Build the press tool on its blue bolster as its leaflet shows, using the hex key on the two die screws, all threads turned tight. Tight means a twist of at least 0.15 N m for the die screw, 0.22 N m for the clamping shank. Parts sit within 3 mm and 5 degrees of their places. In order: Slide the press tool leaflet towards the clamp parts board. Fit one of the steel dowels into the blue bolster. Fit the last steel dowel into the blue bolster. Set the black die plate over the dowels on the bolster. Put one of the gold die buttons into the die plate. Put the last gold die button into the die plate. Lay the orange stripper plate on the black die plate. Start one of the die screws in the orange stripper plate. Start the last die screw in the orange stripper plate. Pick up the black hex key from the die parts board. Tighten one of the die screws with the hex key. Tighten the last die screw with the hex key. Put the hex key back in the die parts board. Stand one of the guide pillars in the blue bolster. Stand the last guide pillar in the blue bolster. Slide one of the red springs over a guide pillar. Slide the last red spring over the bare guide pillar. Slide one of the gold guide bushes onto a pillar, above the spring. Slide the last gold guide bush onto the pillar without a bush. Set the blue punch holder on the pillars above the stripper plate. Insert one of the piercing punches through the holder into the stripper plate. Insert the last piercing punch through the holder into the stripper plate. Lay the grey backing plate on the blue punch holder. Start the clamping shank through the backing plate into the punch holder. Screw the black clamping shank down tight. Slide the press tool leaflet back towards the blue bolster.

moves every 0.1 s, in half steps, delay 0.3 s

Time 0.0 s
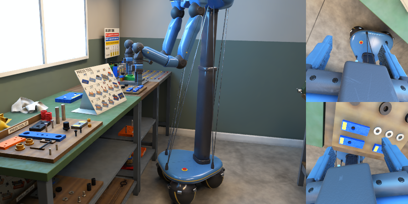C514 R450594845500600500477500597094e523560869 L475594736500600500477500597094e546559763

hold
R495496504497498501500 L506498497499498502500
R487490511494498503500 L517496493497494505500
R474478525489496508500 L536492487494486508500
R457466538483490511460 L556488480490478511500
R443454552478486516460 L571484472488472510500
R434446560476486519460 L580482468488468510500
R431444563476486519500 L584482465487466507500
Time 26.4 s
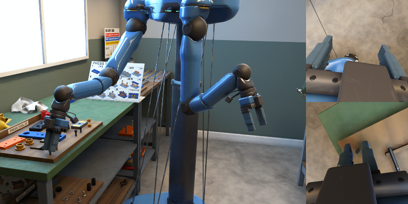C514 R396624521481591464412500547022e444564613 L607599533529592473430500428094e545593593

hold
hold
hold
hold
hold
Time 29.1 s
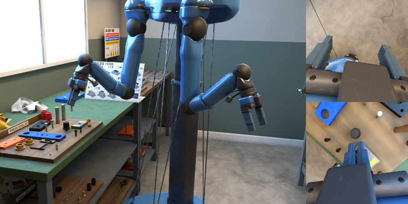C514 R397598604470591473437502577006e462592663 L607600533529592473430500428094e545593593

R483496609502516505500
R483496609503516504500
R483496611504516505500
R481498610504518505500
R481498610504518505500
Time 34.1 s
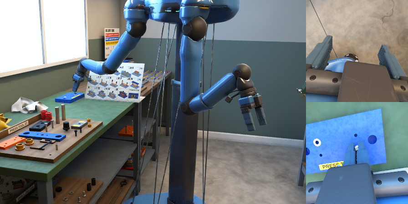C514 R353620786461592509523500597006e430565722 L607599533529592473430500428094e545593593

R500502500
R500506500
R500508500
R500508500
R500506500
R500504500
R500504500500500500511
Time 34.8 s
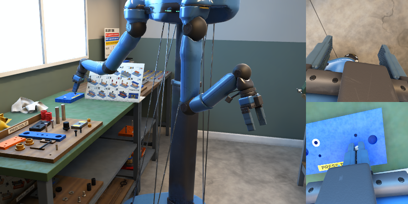C514 R353622786461592509523500597006e430565722 L607599533529592473430500428094e545593593

hold
hold
hold
hold
hold
hold
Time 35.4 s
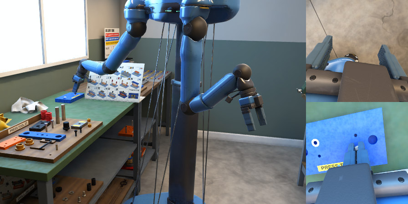C514 R353622786461592509523500597012e430565722 L608600533528592473430500428094e545593593

hold
hold
hold
hold
hold
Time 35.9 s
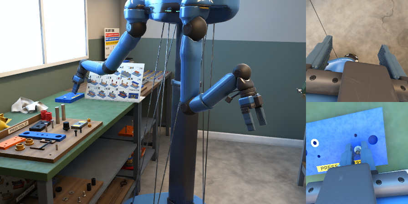C514 R353623786461592509523500597017e430565722 L607599533529592473430500428094e545593593

hold
hold
hold
hold
R500488500
R501472498
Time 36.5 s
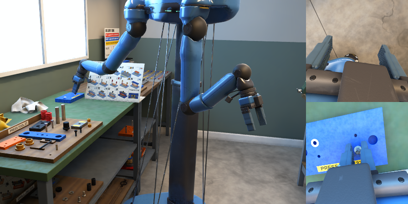C514 R353623786461592509523500597017e430565722 L607599533529592473430500428094e545593593

R506454489500498500500
R511440474
R522444446501496498500
R534458418499494497500
R540476406499494497500
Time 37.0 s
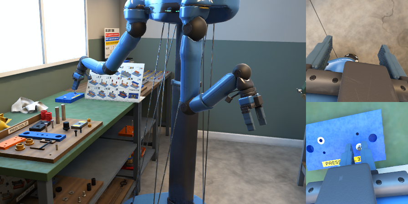C514 R354615785461592509523500597017e430566721 L607599533529592472430500428094e545593593

R542486402500494496500
R543494401500494496500
R541498400499494497500
R541500400499494497500
R540502399499494497500
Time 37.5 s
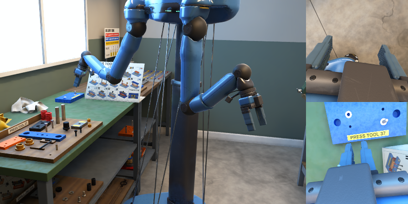C514 R363606762463593508518498598017e439579708 L607599533529592473430500428094e545593593

R538502398499492497500
R536502397500492496505
R533502398498494495500
R532502397497494496500
R530502396499494497500
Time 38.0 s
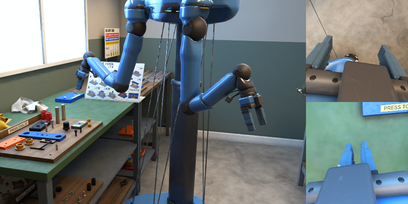C514 R374606734465593507512498599017e451589691 L607599533529592473430500428094e545593593

R528502395499494497500
R528502395499492497500
R525502396499492497500
R523500397498494499500
R523500397498494499500
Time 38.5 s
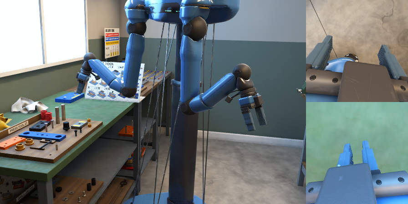C514 R382606705467594505507497600022e464593678 L607599533529592473430500428094e545593593

R522502394500492500500
R520502393500492500500
R520500393497494501500
R517500394497494501500
R517502394497494501500
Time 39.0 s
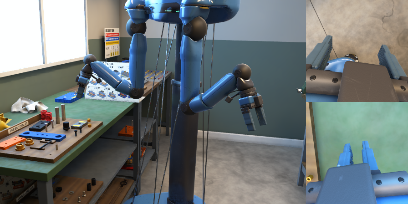C514 R389606677468595503500497600022e475593674 L607599533529592473430500428094e545593593

R516502393495492502500
R514500392495492502500
R514500392496494500500
R514500392496494500500
R513502389494492499500
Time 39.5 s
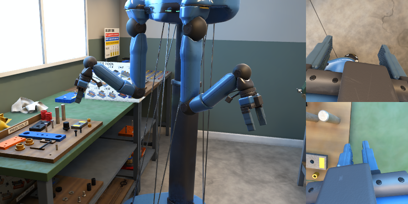C514 R394606648466594499494499600022e477593674 L607599533529592473430500428094e545593593

R510502390495492497500
R510500390496492498500
R510500390497492496500
R509500389498494495500
R506500390498494495500
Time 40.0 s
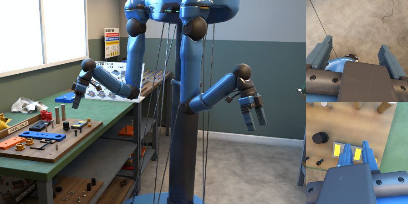C514 R397607618467594495488502599022e468593668 L607599533529592473430500428094e545593593

R505500392498492495500
R503500391500492496500
R502500393501494494500
R499500394503494495500
R497500394503492495500
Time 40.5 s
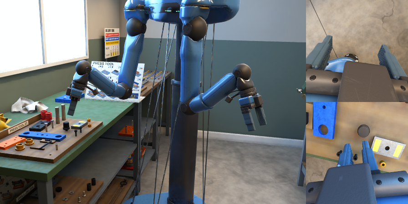C514 R400607588471596492482503598022e458589652 L607599533529592473430500428094e545593593

R497502394503492495500
R497506394503494495500
R495512393503494495500
R495520398500494496500
R496532412499494497500
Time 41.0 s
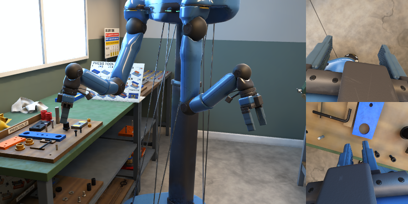C514 R399607559477597494476500597022e450579630 L607599533529592473430500428094e545593593

R495540432498494499500
R496536460
R499526484
R499514497
hold
